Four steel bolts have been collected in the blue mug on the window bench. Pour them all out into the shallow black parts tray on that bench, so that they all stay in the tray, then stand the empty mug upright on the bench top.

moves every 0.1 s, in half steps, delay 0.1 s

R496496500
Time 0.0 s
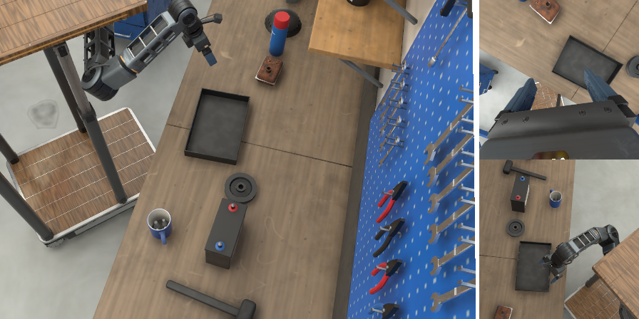C561 R488810526531594514545498411094e404805486

Re494488500
Re482476499
Re472462500
R498498498e472458502
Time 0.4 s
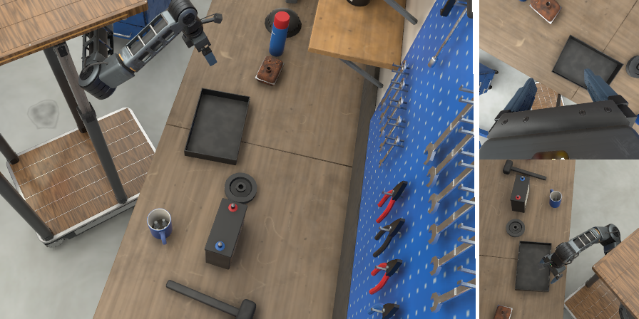C561 R488810526530594514545498411094e402803486

R499500490500502498500e480476501
R502504478500504498500
R507510457500508498500
R509518437498512496500
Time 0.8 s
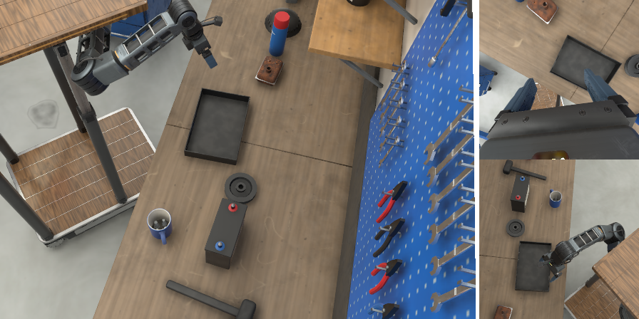C561 R489811523531594513544498410094e398798486

R510524417498514494500e496554494
R511530401498516494500e502576494
R510532393500518494500e504580496
R504530389497520492500e500572500
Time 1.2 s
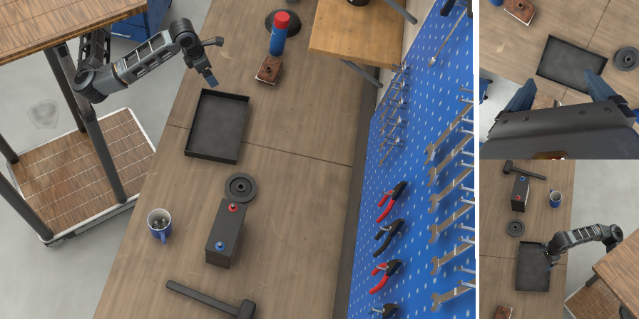C561 R492817505536593509534496406094e396808485

R498532392497518492500e498572502
R494532390497518492500e500566504
R488532391497520492500e500566506
R484526391497520492500e496552506
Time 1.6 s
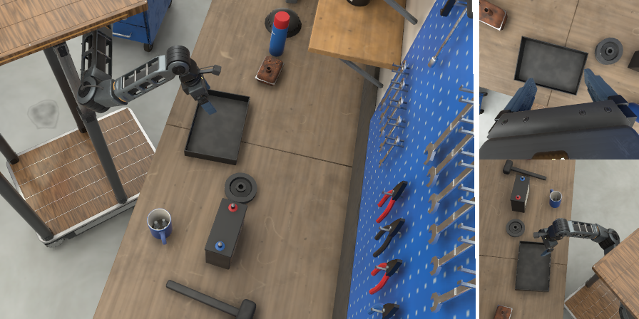C561 R492824482541591503521494403094e396823485

R478528391499520492500e499552508
R474528394499518492500e501552510
R468530394499518492500e501552512
R462528396497518492500e497542510
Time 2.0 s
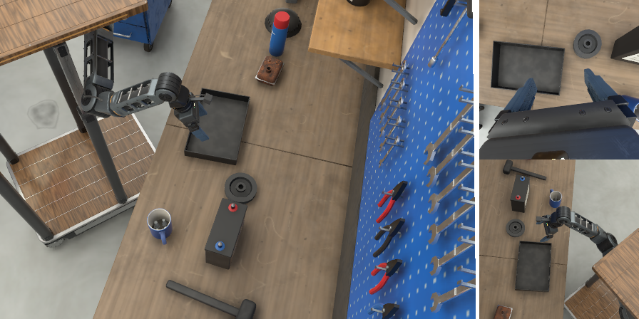C561 R488831460546589498508493401094e396834487

R456526397497520490500e497540510
R453526399499520490500e499536510
R447526402499518490500e497530508
R443526406499518490500e503530510
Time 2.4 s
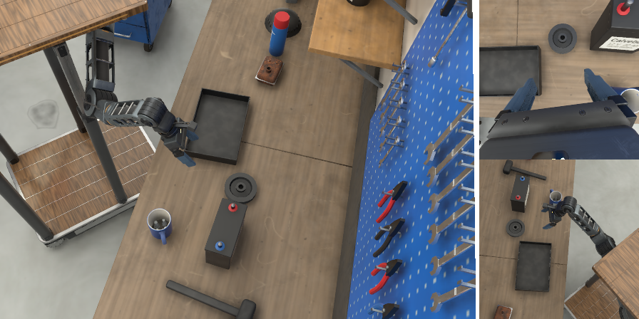C561 R479837438551585491494493400094e396842489

R439524410499518490500e511530511
R435526412501518490500e515526511
R430526415501518490500e509520509
R426524417499518488500e500512504
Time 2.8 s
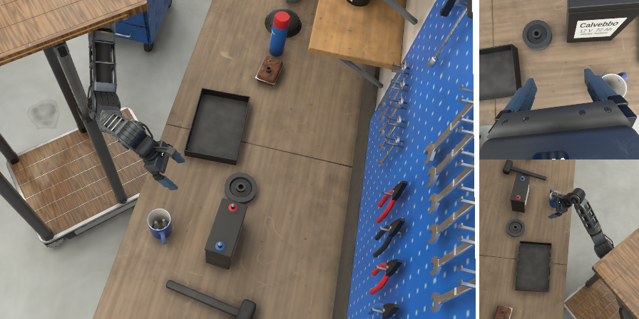C561 R466843419556582485481495402094e397847491

R422522421499518488500e496506502
R416522424501518488500e496502502
R423520435501516490500e494496498
R434516447501514492500e494492496
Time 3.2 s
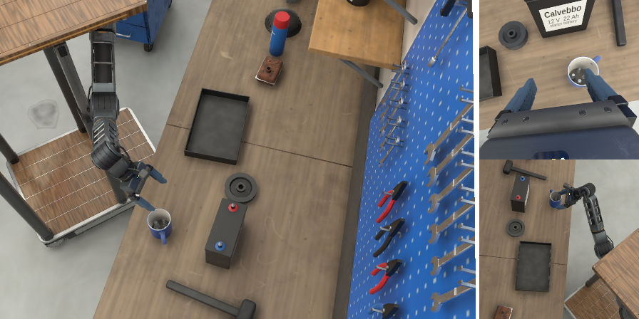C561 R450849404560577479469498405094e397849491

R451508461500512494500e496494498
R468504478500508496500e500498500
R483500491e502500500
hold
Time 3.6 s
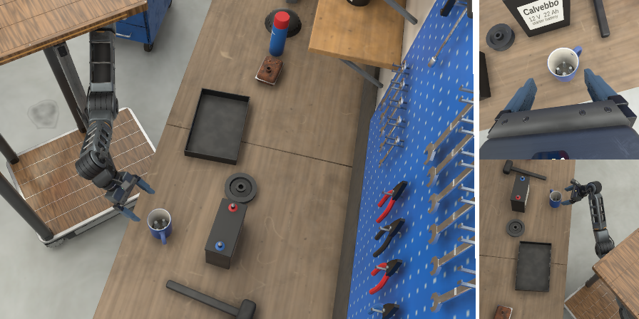C561 R441852397562575476463501407094e396847491

hold
hold
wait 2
R496494500
R496494502
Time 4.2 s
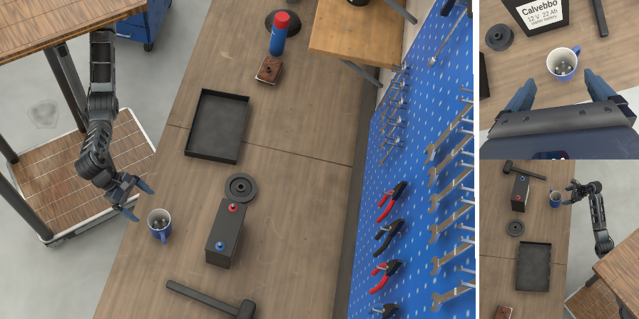C561 R441852396561575475463500407094e396847491

R496494502
hold
hold
R502506496
R507518491
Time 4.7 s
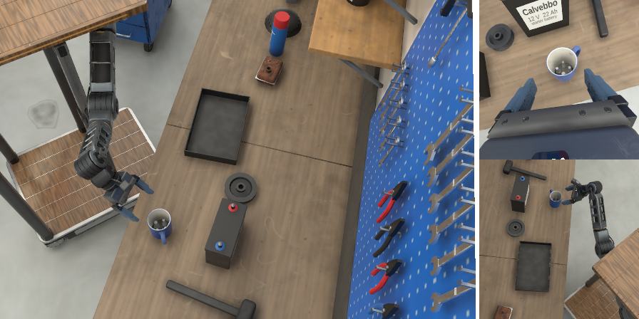C561 R441851396561575475463500407094e396847491

R517536485
R523552480e498500500
R525562482
R521562486
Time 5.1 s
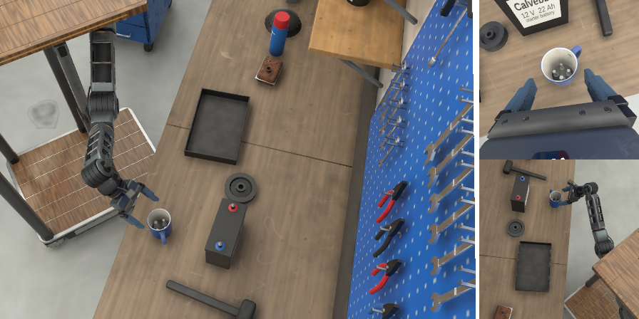C561 R445860393561575476463500407094e397847491

R523556490
R517546491
R514536493
R510530495
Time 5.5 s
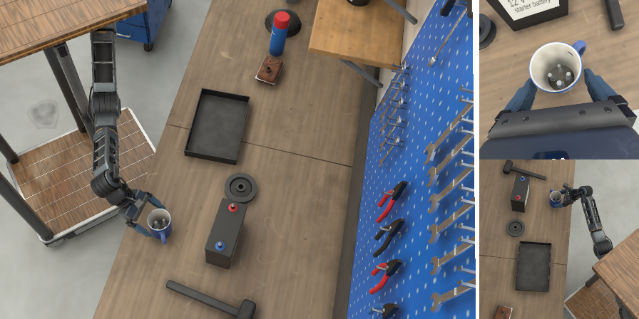C561 R450872390561575476463500407094e399848491

R508520497
R504512500
hold
hold
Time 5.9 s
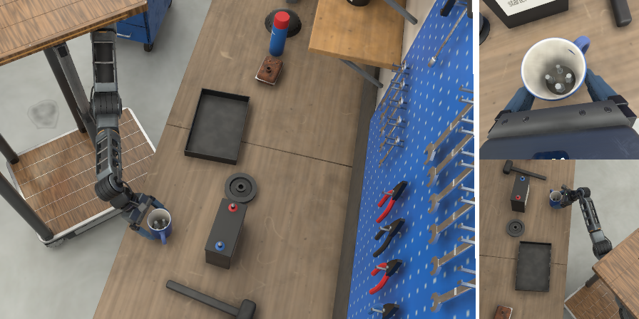C561 R452877390561575476463500407094e400848491

R498496500
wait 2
R498496502500500498460
R498496502500500498460
R498498500500500500460
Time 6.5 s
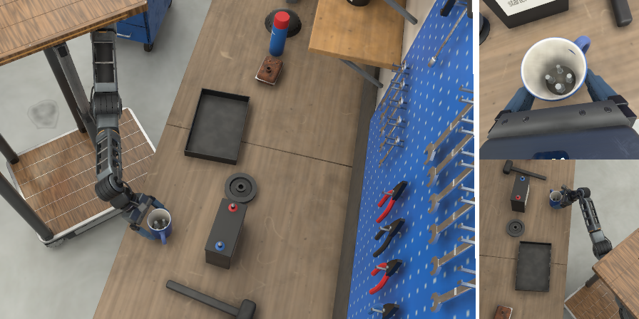C561 R452877390562575475463500407094e400848491

R498496500
R498496500500500500460
R498496502500500500460
R498496502500500500490
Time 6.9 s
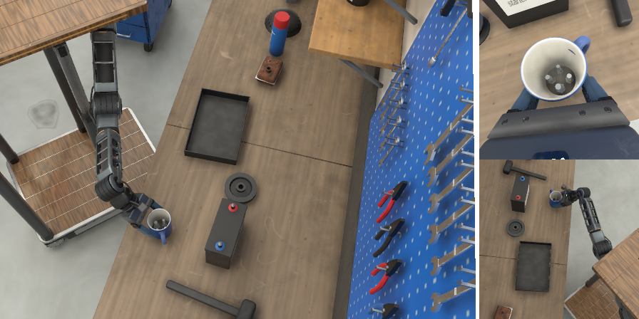C561 R452877390562575476463500407076e400848491

R498496502500500500490
R498496500500500500490
R498486500
R498474500
R498450500
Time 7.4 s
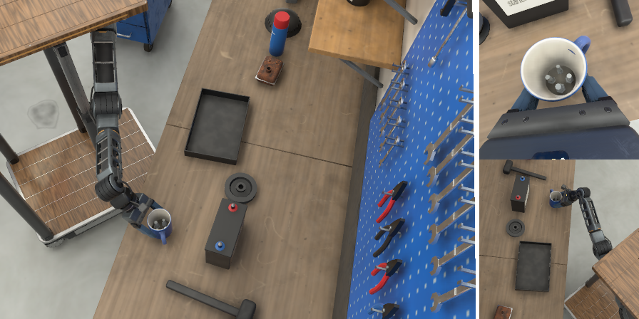C561 R452876390561575476463500407076e400847491

R496428502
R501406510498498500500
R508404524496498502500
R524422550494496506500e515524511
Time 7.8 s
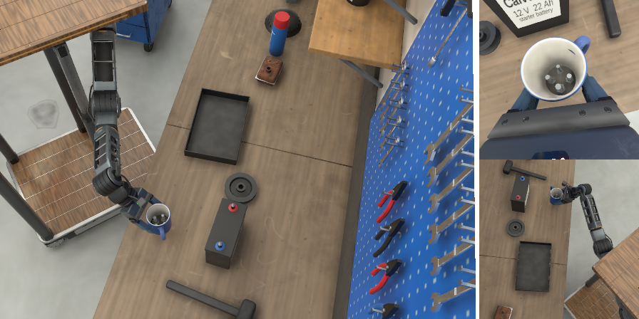C561 R452864390561575476463500407076e400844490

R536448576493494509500e509550519
R545468591493492511500e498558522
R545478595493492513500e485548519
R547488595491490515500e489540517
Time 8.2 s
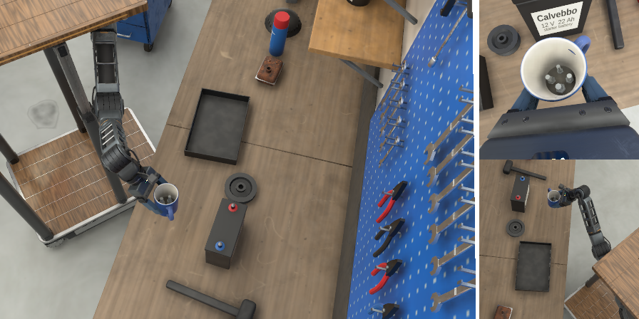C561 R459852404557578474466493406076e400851493

R545490595491490517500e495534516
R545494597489490519500e503530514
R547494597489490519500e505522512
R547496597487488519500e503512508
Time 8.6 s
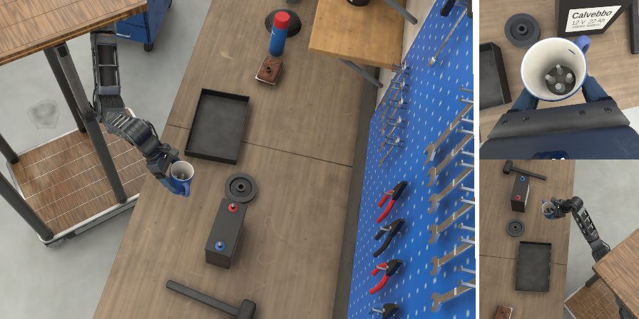C561 R469851424548583471474483405076e399859496

R545498595487488521500e500504502
R545498595487488521500e498492496
R545498595487488521500e491474485
R543500593486486523500e488456477
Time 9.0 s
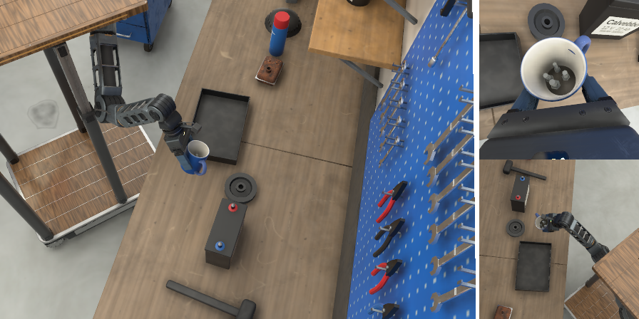C561 R479851443538586467485471406076e400860497

R543504593486486523500e492442473
R545504595486486525500e502426470
R543506591486488525500e514416471
R538508583488488523500e524416476
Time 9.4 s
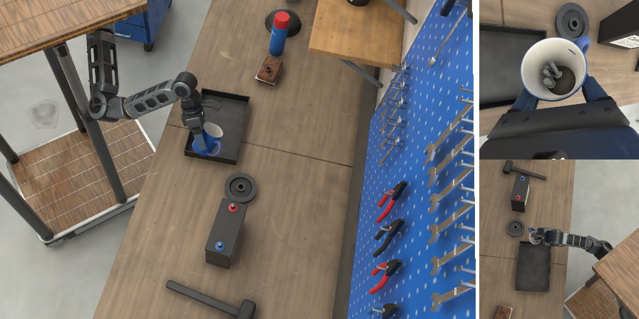C561 R489853463526588461500460408076e398848492

R531508570489490519500e531422484
R522504551491492515500e525440490
R514500533495494508500e518462495
R505498516e508482497
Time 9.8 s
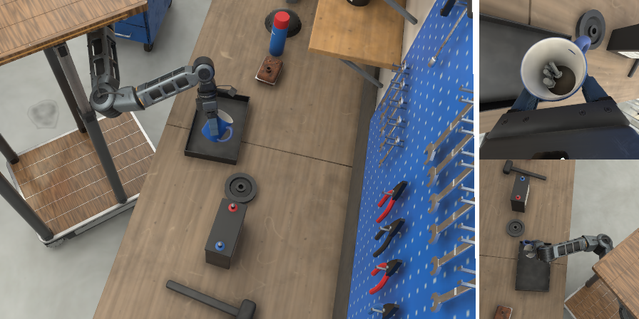C561 R497855477516588455513453413076e404833488

hold
hold
hold
R496494500498500500500
hold
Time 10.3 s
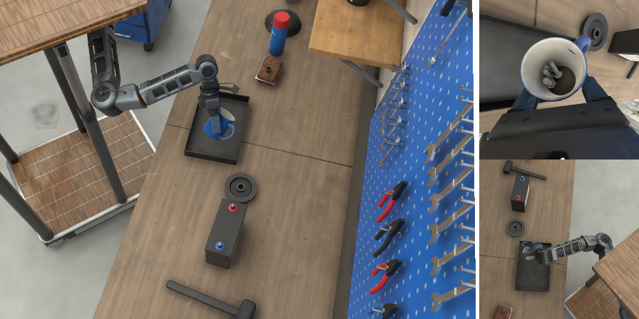C561 R498856479515588455515453413076e405831488

R496492500496498504500e504480498
R496492500493494511500e504454494
R494492498487488519500e510434493
R494494498484486525500e518422497
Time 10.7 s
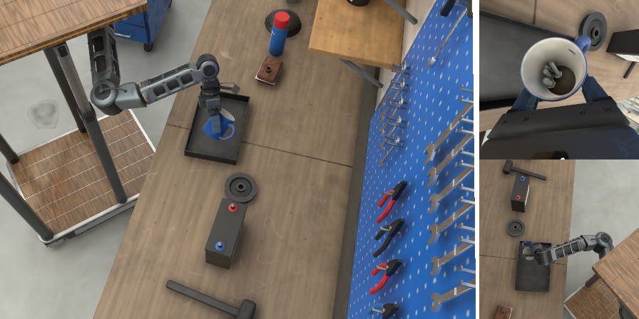C561 R497856479513587453518451415076e406827487

R494494498482484529500
R494494496482484529500
R492498497482484531500
R494494498480484530500e537366519
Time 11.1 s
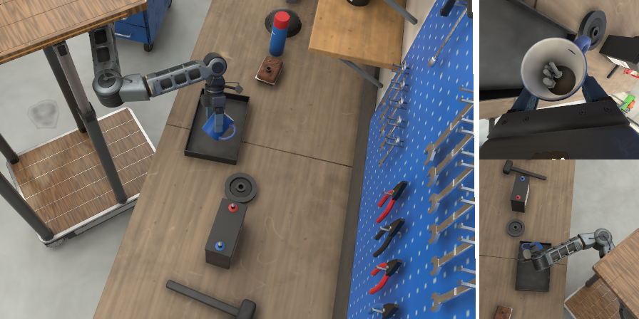C561 R497856478501582443538447424076e410814487

R494494498480484530500
R490490495480484532500
R492496497482484531500
R496496496480484532500
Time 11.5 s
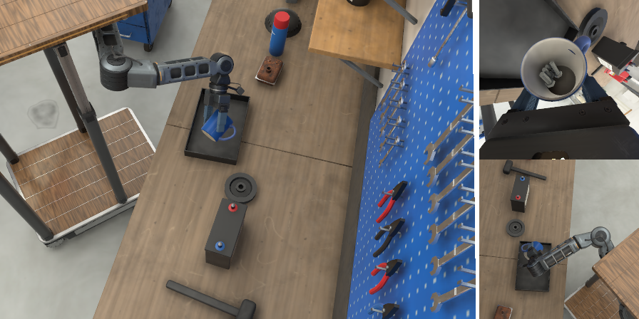C561 R496857478490573432558449437076e418796491

R496494498480484532500
R496494500482484529500
R494494498482484531500
R496494498482484529500
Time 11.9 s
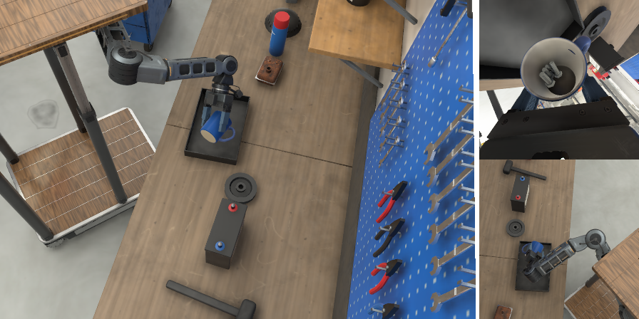C561 R495857477484560422576457451076e425792494

R498492498482486527500
R498492498484486525500
R498492498485488521500
R496492500487490519500
